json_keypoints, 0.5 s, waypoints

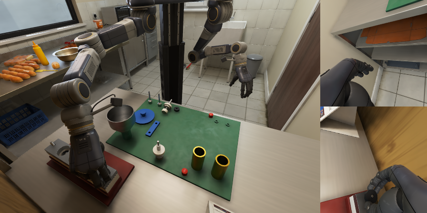R 652 -464 923, 0 0 -100, 100 9 0, 21, tips 15 29 124, 24 65 125, 7 66 125, -10 41 58, -21 40 52. L 302 269 833, -9 0 -100, -100 0 9, 96, tips 15 12 123, 21 -106 124, 4 -106 125, -13 -107 122, -28 -104 102. Base. Camera 898 -341 1321, -76 17 -63, 26 96 -6
{"right": {"points": [651.9, -463.6, 1042.9, 631.3, -465.6, 922.9, 672.5, -462.1, 922.9], "thumb": [14.9, 29.1, 124.0], "index": [24.4, 64.7, 125.3], "middle": [6.5, 66.2, 125.0], "ring": [-9.7, 40.9, 57.6], "little": [-21.5, 40.4, 52.3]}, "left": {"points": [312.9, 269.0, 952.3, 244.4, 269.3, 838.0, 359.9, 269.0, 827.6], "thumb": [15.1, 12.0, 123.1], "index": [21.1, -105.7, 124.2], "middle": [4.0, -106.2, 125.3], "ring": [-12.5, -106.9, 121.5], "little": [-28.1, -104.4, 102.2]}, "base": [0.0, 0.0, 0.000]}

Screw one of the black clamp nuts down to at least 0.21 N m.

{"right": {"points": [652.1, -463.4, 1043.0, 640.6, -456.4, 923.0, 662.9, -471.2, 923.0], "thumb": [16.1, 39.9, 121.0], "index": [23.2, 58.9, 124.3], "middle": [5.7, 60.2, 123.0], "ring": [-10.7, 42.4, 55.8], "little": [-21.6, 41.6, 50.8]}, "left": {"points": [313.1, 269.0, 952.1, 244.5, 269.3, 837.8, 360.1, 269.0, 827.4]}}
